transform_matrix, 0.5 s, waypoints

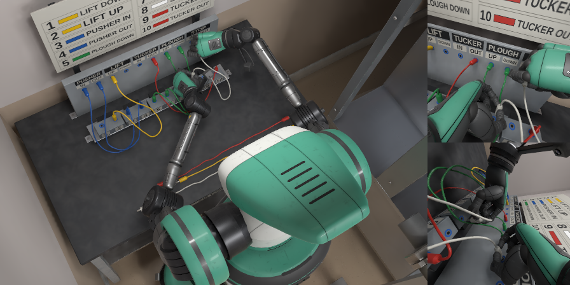R 658 -173 143, 67 15 -72, -3 99 17, 2, tips 20 34 107, 19 57 108, 7 45 62, -11 43 56, -22 42 51. L 596 -133 91, 38 -64 -67, -87 -50 -2, 2, tips 18 -34 107, 18 -57 108, 6 -45 63, -10 -43 56, -22 -41 51. Base. Camera -141 326 1492, 31 -26 -91, -51 -86 7
right matrix: -0.737 -0.032 0.675 0.658 0.090 0.985 0.146 -0.173 -0.670 0.169 -0.723 0.143; gripper: 0.002; thumb: 0.020 0.034 0.107; index: 0.019 0.057 0.108; middle: 0.007 0.045 0.062; ring: -0.011 0.043 0.056; little: -0.022 0.042 0.051
left matrix: 0.323 -0.865 0.383 0.596 -0.583 -0.501 -0.639 -0.133 0.745 -0.017 -0.667 0.091; gripper: 0.002; thumb: 0.018 -0.034 0.107; index: 0.018 -0.057 0.108; middle: 0.006 -0.045 0.063; ring: -0.010 -0.043 0.056; little: -0.022 -0.041 0.051
base: 0.000 0.000 0.000

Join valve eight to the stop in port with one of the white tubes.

right matrix: -0.736 -0.029 0.676 0.658 0.092 0.986 0.142 -0.174 -0.671 0.167 -0.723 0.143; gripper: 0.000; thumb: 0.019 0.047 0.099; index: 0.020 0.045 0.101; middle: 0.007 0.046 0.061; ring: -0.011 0.043 0.055; little: -0.022 0.043 0.050
left matrix: 0.322 -0.865 0.385 0.596 -0.585 -0.501 -0.637 -0.132 0.744 -0.021 -0.667 0.076; gripper: 0.000; thumb: 0.019 -0.047 0.100; index: 0.021 -0.044 0.101; middle: 0.006 -0.045 0.062; ring: -0.011 -0.043 0.056; little: -0.022 -0.042 0.050
